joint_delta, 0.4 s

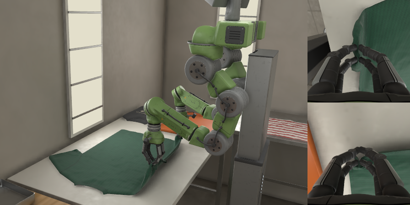R joints 21 -34 48 91 116 149 8, 312 -299 71, -15 0 -99, 0 100 0, 0, tips 18 -2 147, 18 7 149, -18 8 146, -18 -8 147. L joints -6 -48 49 112 119 148 -55, 287 178 123, 0 1 -100, 100 0 0, 0, tips 18 5 147, 18 -11 147, -18 -9 147, -18 6 147. Torso joints 784. Base. Camera -254 1373 779, 40 -87 -28, -90 -42 3

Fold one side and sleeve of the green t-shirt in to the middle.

R478541561395434569461501t500534474i500451458m500455465r500545464 L511532643340418594409500t500466476i500547463m500546463r500455462 B500500500
